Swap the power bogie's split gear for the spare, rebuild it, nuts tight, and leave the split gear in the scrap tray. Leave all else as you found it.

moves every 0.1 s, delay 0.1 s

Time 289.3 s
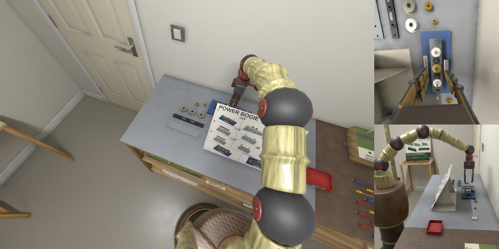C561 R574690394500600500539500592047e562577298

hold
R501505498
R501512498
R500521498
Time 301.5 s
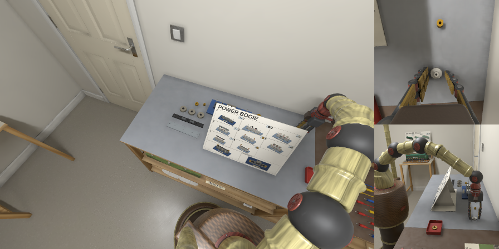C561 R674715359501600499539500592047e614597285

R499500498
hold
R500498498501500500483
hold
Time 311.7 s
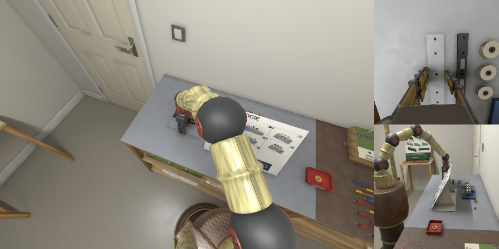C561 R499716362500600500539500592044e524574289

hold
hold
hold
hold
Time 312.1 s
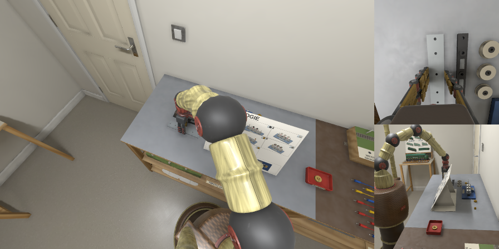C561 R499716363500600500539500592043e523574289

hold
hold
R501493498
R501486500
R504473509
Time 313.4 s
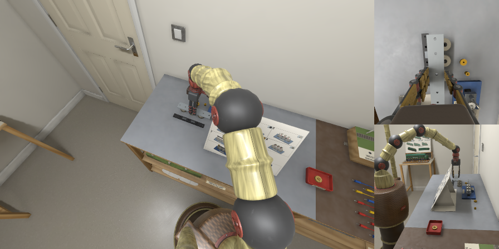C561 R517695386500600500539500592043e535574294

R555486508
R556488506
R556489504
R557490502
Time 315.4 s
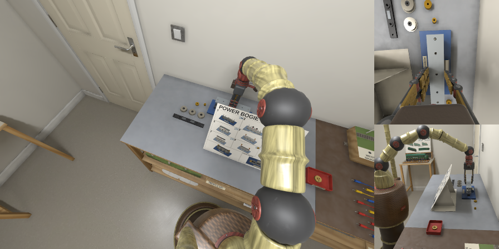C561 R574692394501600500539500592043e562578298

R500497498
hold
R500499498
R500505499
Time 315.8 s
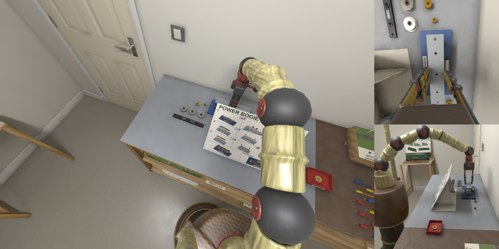C561 R574693394501600500539500592043e562578298

R500511499
R500515498
R500513498500500500514
R500508498
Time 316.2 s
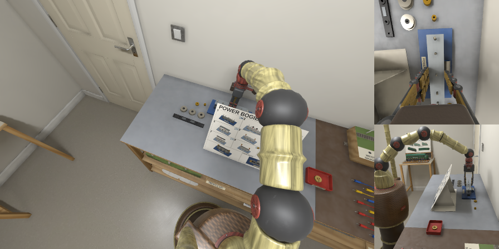C561 R574698394500600500539500592043e562580300

R500502498500500500516
R500499498
hold
hold
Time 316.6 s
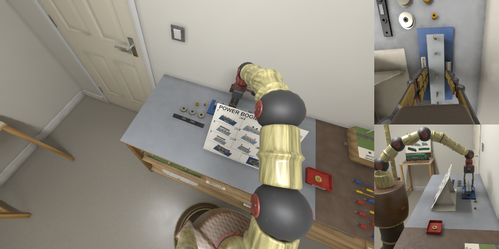C561 R574700394501600499539500592055e562582300

hold
hold
R500482499
R502466498501500500471
R511458496
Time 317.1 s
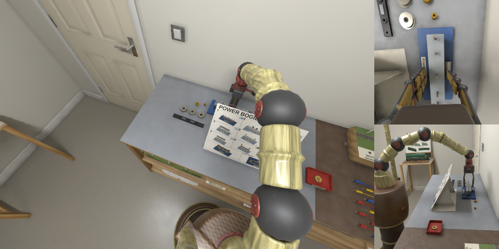C561 R574700393500600499539500592059e562581300

R523466491
R537479489
R545492487
R549502486
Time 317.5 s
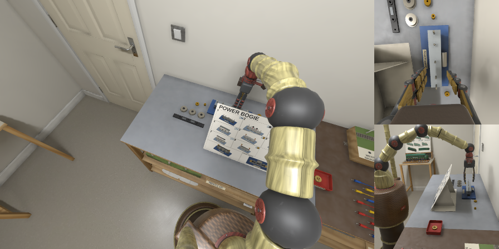C561 R583685392501600501539499592056e566574295

R549506485
R548508485
R548509485
R548509485
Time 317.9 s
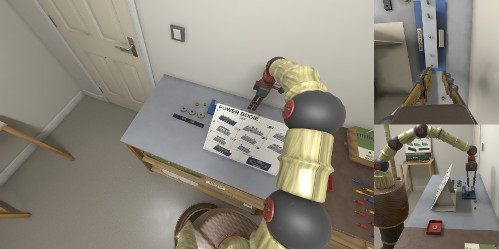C561 R603688386500600500539500592030e576575293

R548510485
R548511485
R548513485
R546515486
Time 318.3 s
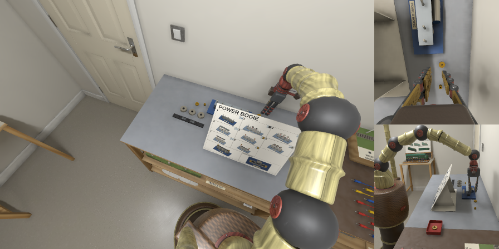C561 R624693381500600500539500592030e586579292

R543519486
R536523488
R528525491
R515522495
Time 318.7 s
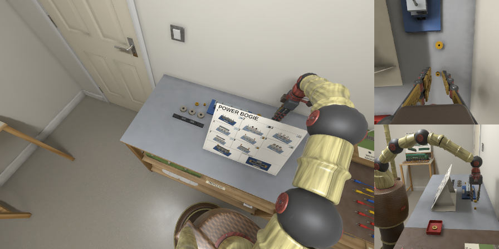C561 R640700376500600500539500592030e596586292

R506515497
R501506498
R500500498
hold
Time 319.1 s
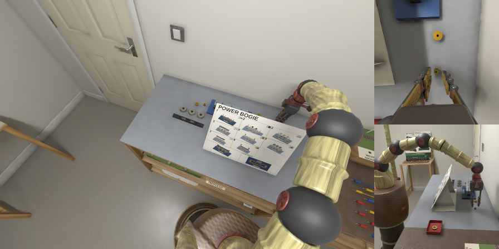C561 R646709375500600500539500592030e599591292

hold
hold
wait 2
R499499499
hold
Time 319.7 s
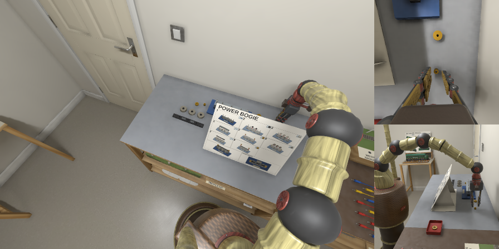C561 R646709375501600500539500592030e599591293

hold
hold
R500503498
R500508498
R500512498
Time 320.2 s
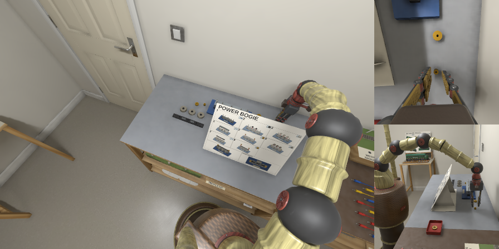C561 R646710375501600500539500592030e599592293

R500511498500500500479
R500507498
R500502498
hold
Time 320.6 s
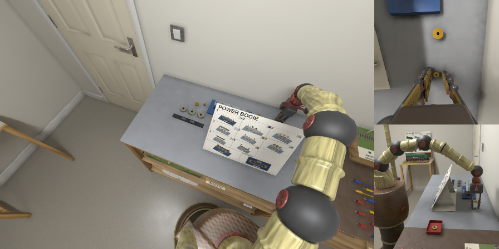C561 R646715375500600500539500592030e599595294

hold
R500498499500500500482
hold
hold
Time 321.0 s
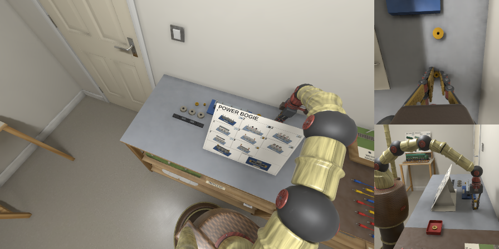C561 R646715375501600500539500592014e600595294

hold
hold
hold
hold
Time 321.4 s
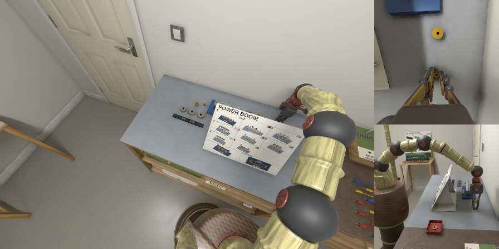C561 R646715375501600500539500592013e600595294

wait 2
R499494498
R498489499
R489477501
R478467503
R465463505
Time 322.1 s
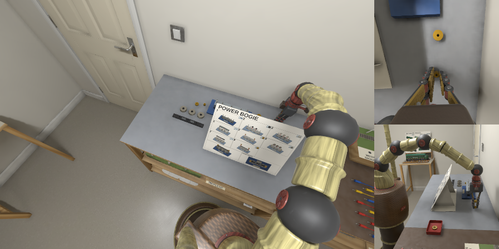C561 R644712375500600500539500592013e598592293

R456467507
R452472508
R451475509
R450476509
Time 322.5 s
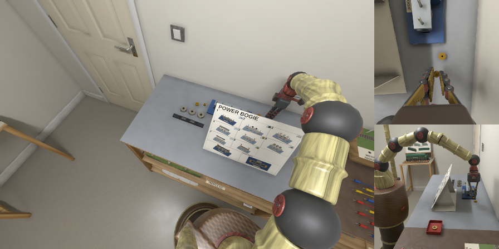C561 R630700378501600500539499592015e588581292

R450477509
R452480508
R456485507
R466493505
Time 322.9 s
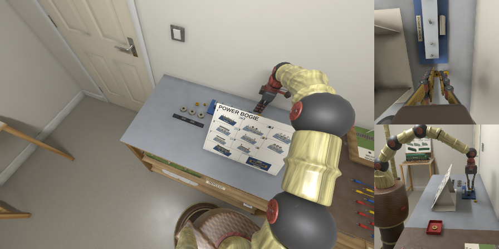C561 R607690382501600500539500592014e577574292

R478500503
R490503500
R498502499
hold
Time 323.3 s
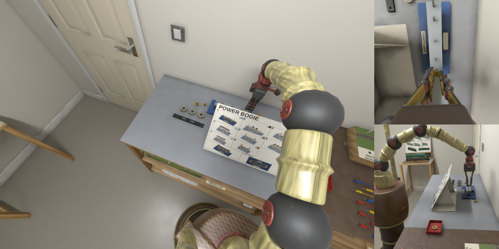C561 R596689384501600500539500592013e572573292

hold
hold
hold
R499500499
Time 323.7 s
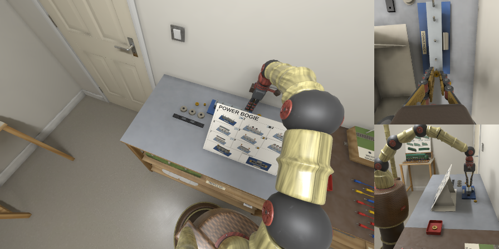C561 R596690384500600500539500592013e572573292

R499501499
R499505499
R500507498
R500507498
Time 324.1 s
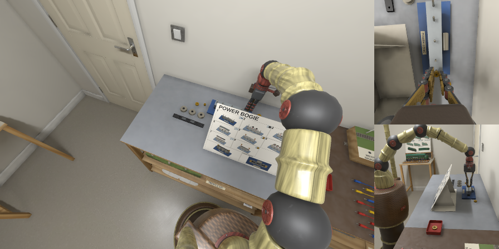C561 R596691385501600500539500592013e572574293

hold
hold
R501502497
R502498496
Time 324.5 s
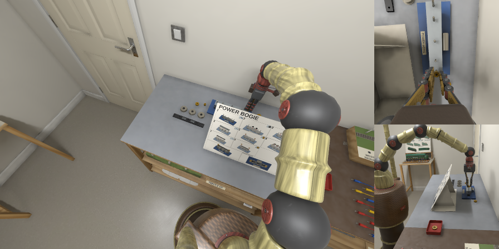C561 R596691386501600500539500592013e573575294

R502497496
R501496496
R500498497
R499500498
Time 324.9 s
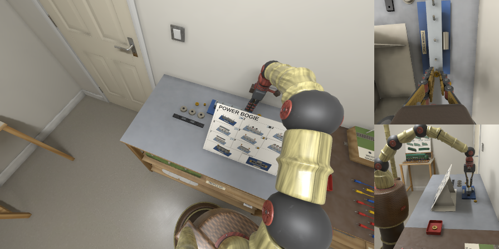C561 R597690384500600500539500592013e572573292

R499503498
R500504498
hold
hold
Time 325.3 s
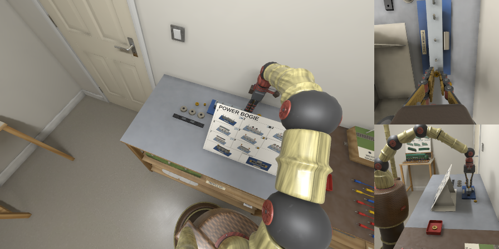C561 R596692384500600500539500592013e573574293

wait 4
R501498498
hold
hold
R501503498
R501508498
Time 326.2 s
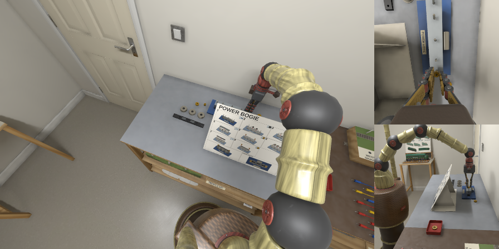C561 R597692384500600500539500592013e573574293

R501512498
R500512498500500500516
R500507498
R500502498500500500517
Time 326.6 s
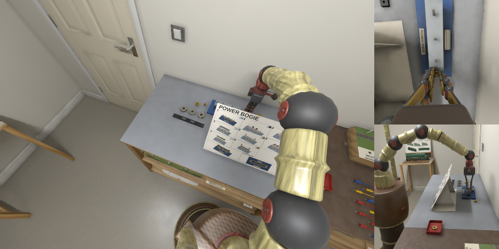C561 R597698384500600500539500592013e573576294

hold
hold
hold
hold
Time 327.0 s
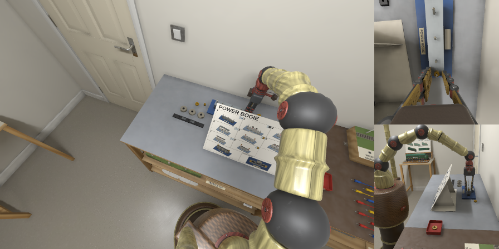C561 R597698384500600499539500592031e573577295

hold
R500482498
R498466499501500500500
R487462504
R474473509
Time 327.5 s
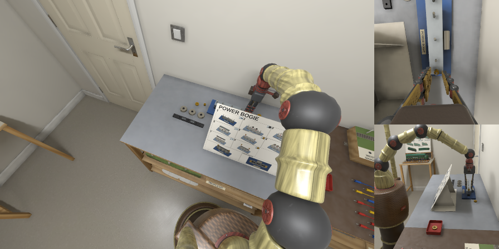C561 R596694384500600500539500592031e572573292

R461487516
R453497521
R449504521
R450505520
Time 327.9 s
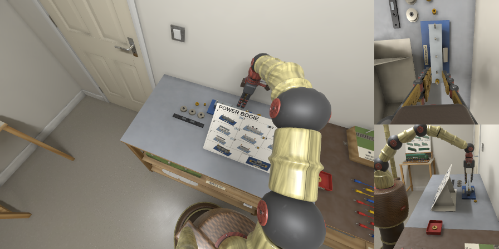C561 R582685391501600500539500592031e565573295

R450506519
R451506519
R451509519
R452512519
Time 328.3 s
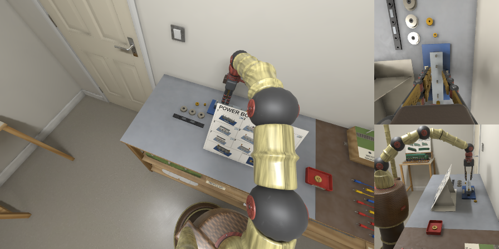C561 R561688399501600500539500592031e555580301

R453518519
R457524517
R466531512
R477533508
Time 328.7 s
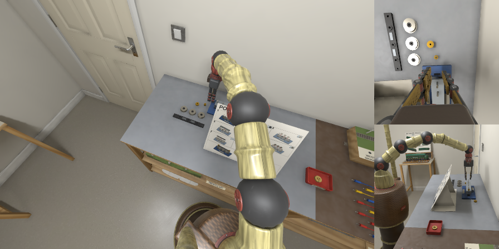C561 R543695407501600500539500592031e546592307

R488528503
R496519501
R500508499
R500501498
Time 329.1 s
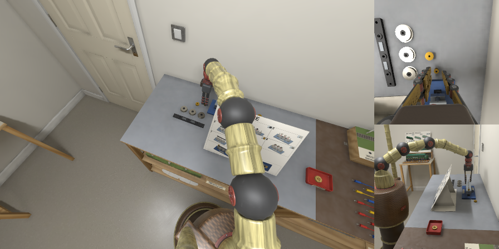C561 R535709410501600500539500592031e543602310

R500497498500500500500
hold
R500498498
R500500498
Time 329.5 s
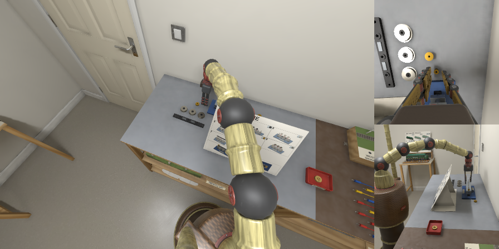C561 R535709410500600500539500592031e542603311

R500504498
R500508498
R500511498
R500510498501500500478
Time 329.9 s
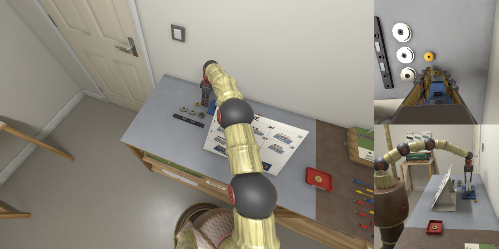C561 R535712410500600500539500592031e542605311

R500506498
R500502497
R500499498500500500500
hold
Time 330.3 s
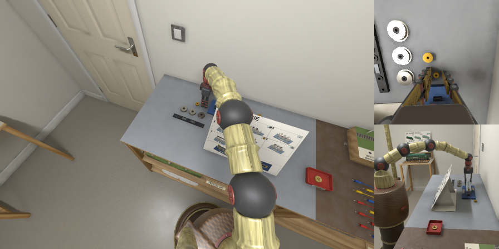C561 R535716410500600500539500592031e542606312

hold
hold
hold
hold
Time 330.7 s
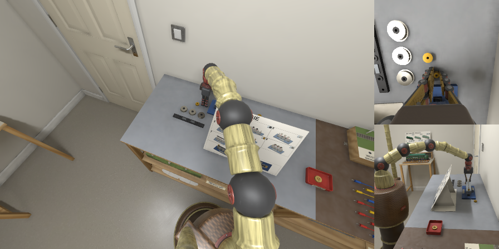C561 R534716410500600500539500592015e542607312

hold
hold
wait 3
R500494498
R501489497
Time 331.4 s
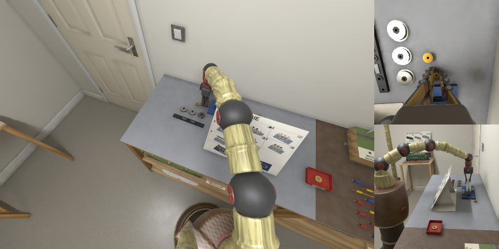C561 R534716410500600500539500592014e542607312

R506476496
R512465493
R518457491
R522457489
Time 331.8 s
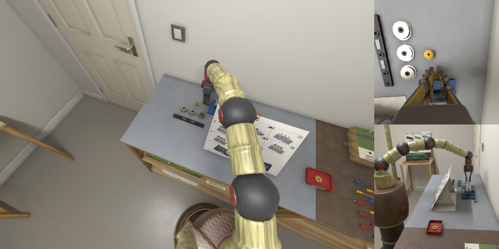C561 R536710409501600500539499592014e544600309

R525459489
R525464488
R523473489
R519483490
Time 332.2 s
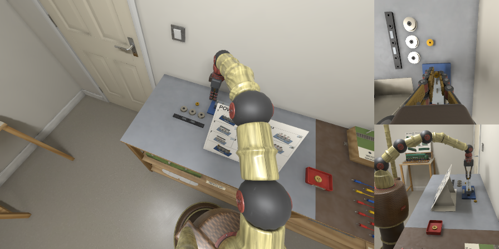C561 R547692406500600501539499592014e549587305

R512496493
R507504496
R502505498
hold
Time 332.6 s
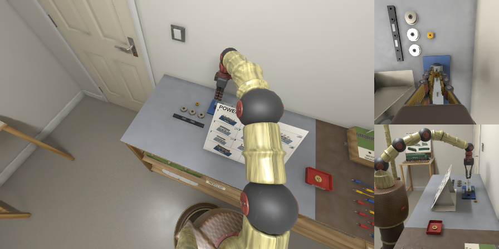C561 R552689403500600500539500592014e551584303

hold
hold
hold
R500499498
